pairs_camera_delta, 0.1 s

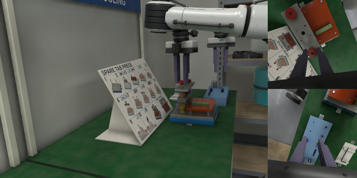R 450 -100 1219, 6 97 22, -98 1 22, 34. L 204 -36 997, 6 98 21, 71 11 -69, 28. Base. Camera 370, -6 -97 -22

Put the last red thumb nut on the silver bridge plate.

R: position x=+0 y=+0 z=+0 | L: position x=-1 y=+3 z=+1 rotation rx=+0.4 ry=-0.3 rz=+0.0 grip=-28 | base forward=+0 left=+0 turn_left=+0.0
